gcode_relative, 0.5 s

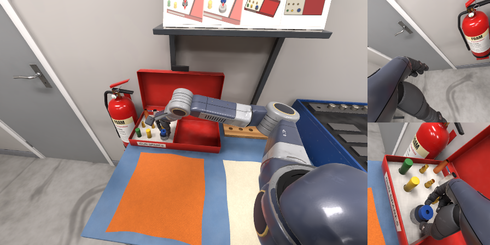R 536 -126 916, 0 0 -100, 97 25 0, 20, tips 11 23 125, 19 70 126, 7 45 69, -10 41 62, -22 40 56. L 494 321 1177, 0 0 -100, -100 0 0, 96, tips 15 12 123, 21 -106 124, 4 -106 125, -13 -107 122, -28 -104 102. Base. Head -24 42. Camera 110 -33 1357, 68 -30 -67, -41 -91 0

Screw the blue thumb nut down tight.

T1 G91 G1 X0.0 Y0.0 Z0.0 A0.0 B0.0 C0.0 S0.4
T1 M100 (thumb) -0.9 15.6 -0.7
T1 M100 (index) 1.4 -15.7 -2.3
